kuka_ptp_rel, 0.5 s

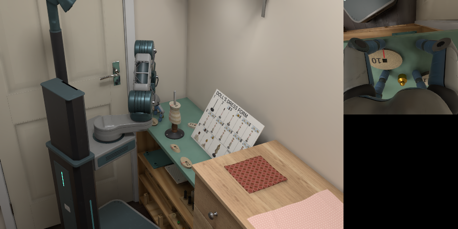R joints 33 -73 34 115 0 31 20, 470 135 17, 0 0 -100, 94 34 0, 98, tips 0 -59 157, 59 0 157, 0 58 157, -59 0 158. Torso joints 558. Base. Camera -1000 -1467 1300, 62 60 -50, 70 -71 0

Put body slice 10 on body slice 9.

GRIP(72.6)
SET_thumb({thumb_x 0.0, thumb_y 9.7, thumb_z 0.2})
SET_index({index_x -13.5, index_y 0.0, index_z 0.1})
SET_middle({middle_x 0.0, middle_y -14.8, middle_z 0.2})
SET_ring({ring_x 9.4, ring_y 0.0, ring_z -0.3})
